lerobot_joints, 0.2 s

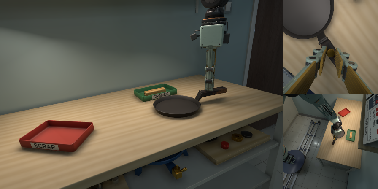R joints -28 54 94 0 32 168, 772 388 884, 0 0 -100, 64 -77 0, 25. Torso joints 222. Camera 241 927 1115, 87 -35 -34, -40 -91 -8
{"j1.pos": -27.7, "j2.pos": 53.8, "j3.pos": 94.4, "j4.pos": -0.1, "j5.pos": 31.8, "j6.pos": 167.9, "grip.pos": 14, "t1.pos": 222.4}

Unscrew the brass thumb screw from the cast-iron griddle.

{"j1.pos": -27.7, "j2.pos": 53.8, "j3.pos": 94.4, "j4.pos": -0.1, "j5.pos": 31.8, "j6.pos": 167.8, "grip.pos": 6, "t1.pos": 222.4}
